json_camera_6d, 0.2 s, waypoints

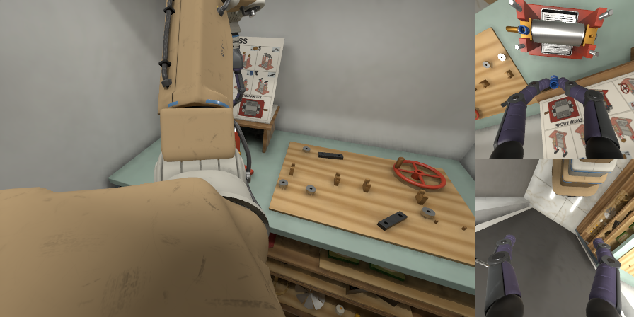R 349 292 -93, 0 81 59, -17 -58 79, 126, tips 0 -74 146, 0 74 147. L -22 -182 652, 2 81 59, -78 -36 52, 11, tips 0 13 146, 0 -14 146. Base. Head 80 36. Camera 479, 0 -81 -59
{"right": {"position": [0.349, 0.292, -0.093], "rotation": [-0.985, 0.101, -0.137, -0.171, -0.584, 0.794], "gripper": 0.126, "thumb": [0.000, -0.074, 0.146], "index": [0.000, 0.074, 0.147]}, "left": {"position": [-0.022, -0.182, 0.652], "rotation": [-0.630, 0.468, -0.620, -0.776, -0.357, 0.519], "gripper": 0.011, "thumb": [0.000, 0.013, 0.146], "index": [0.000, -0.014, 0.146]}, "base": [0.000, 0.000, 0.000], "head": [1.399, 0.632]}

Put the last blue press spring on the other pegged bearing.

{"right": {"position": [0.348, 0.292, -0.094], "rotation": [-0.985, 0.103, -0.136, -0.171, -0.585, 0.793], "gripper": 0.126, "thumb": [0.000, -0.074, 0.146], "index": [0.000, 0.074, 0.147]}, "left": {"position": [-0.109, -0.181, 0.653], "rotation": [-0.713, 0.418, -0.563, -0.701, -0.410, 0.583], "gripper": 0.000, "thumb": [0.000, 0.008, 0.144], "index": [0.000, -0.007, 0.144]}, "base": [0.000, 0.000, 0.000], "head": [1.398, 0.632]}
